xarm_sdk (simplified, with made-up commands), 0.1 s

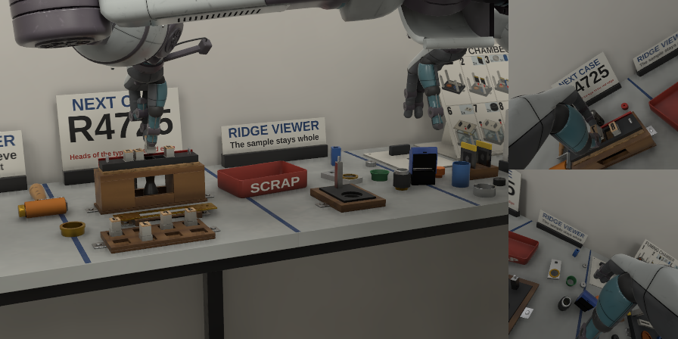R 601 10 961, 0 0 -100, 100 0 0, 119, tips 21 -14 152, 30 130 154, 6 130 155. L 615 580 944, 5 1 -100, -96 -29 -5, 4, tips 21 -40 153, 24 -75 154, 9 -55 79. Base. Camera -892 609 1240, 96 -15 -24, -16 -99 -1
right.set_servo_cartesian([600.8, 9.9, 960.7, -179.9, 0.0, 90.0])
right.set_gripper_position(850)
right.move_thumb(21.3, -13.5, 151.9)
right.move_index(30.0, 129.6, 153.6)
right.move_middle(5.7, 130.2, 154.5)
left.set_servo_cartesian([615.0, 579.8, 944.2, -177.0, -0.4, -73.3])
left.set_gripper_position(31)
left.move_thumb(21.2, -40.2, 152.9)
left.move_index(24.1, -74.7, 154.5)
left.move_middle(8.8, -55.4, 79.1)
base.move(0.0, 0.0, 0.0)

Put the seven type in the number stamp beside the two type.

right.set_servo_cartesian([600.8, 10.1, 960.7, -179.9, 0.0, 90.0])
left.set_servo_cartesian([614.8, 580.8, 942.3, -177.0, -0.4, -72.8])
left.set_gripper_position(0)
left.move_thumb(23.2, -56.6, 148.1)
left.move_index(26.7, -58.2, 148.7)
left.move_middle(8.8, -55.5, 79.0)
